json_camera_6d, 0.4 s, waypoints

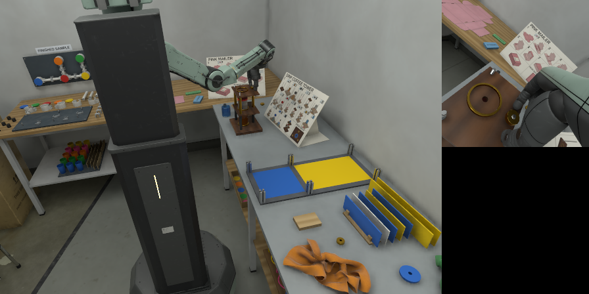R 182 -347 1668, 6 84 54, -28 -51 81, 26, tips 19 25 149, 20 88 150, 8 52 89, -13 49 80. Base. Camera 885, -7 -84 -54
{"arm": {"position": [0.182, -0.347, 1.668], "rotation": [-0.957, 0.203, -0.208, -0.285, -0.506, 0.814], "gripper": 0.026, "thumb": [0.019, 0.025, 0.149], "index": [0.020, 0.088, 0.150], "middle": [0.008, 0.052, 0.089], "ring": [-0.013, 0.049, 0.080]}, "base": [0.000, 0.000, 0.000]}

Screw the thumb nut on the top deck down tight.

{"arm": {"position": [0.181, -0.347, 1.667], "rotation": [-0.852, 0.326, -0.410, -0.520, -0.436, 0.735], "gripper": 0.026, "thumb": [0.019, 0.024, 0.149], "index": [0.020, 0.087, 0.150], "middle": [0.008, 0.052, 0.089], "ring": [-0.013, 0.049, 0.079]}, "base": [0.000, 0.000, 0.000]}
